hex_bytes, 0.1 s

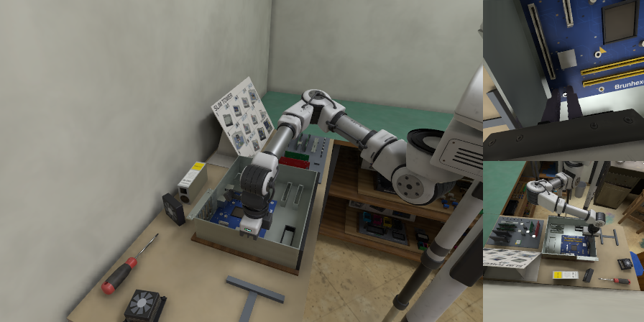R 37 607 486, 1 100 1, 36 -1 93, 13. Base. Camera 623, 0 56 83, 100 0 0

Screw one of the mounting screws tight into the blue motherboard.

7EA83F802800800800E47800800800
